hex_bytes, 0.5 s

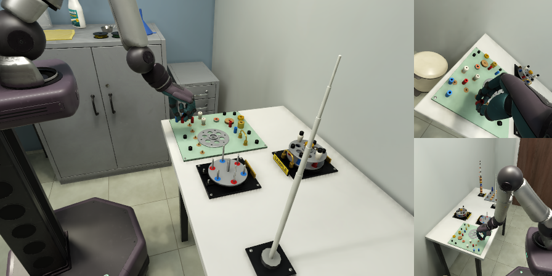R -69 426 732, 0 100 0, 95 0 30, 3, tips 15 38 124, 24 56 126, 6 58 125, -10 40 61, -21 40 55. Base. Camera 486, 2 57 82, 100 -4 0

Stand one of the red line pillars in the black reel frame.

29C95B5EB800800800FFF80080080080080080080080080080180C7F07FA8047EE800800800
